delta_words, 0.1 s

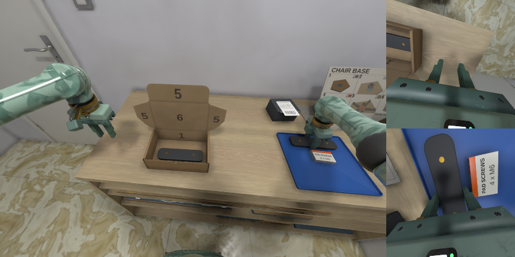R 552 547 408, 20 98 -4, -13 -1 -99, 55. L -312 397 333, 0 100 1, -100 0 7, 36. Base. Head 0 48. Camera 565, 0 74 67, 100 0 0

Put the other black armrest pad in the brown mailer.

R up 2 near 1 tipaway 0 close 10 L right 0 B500500500
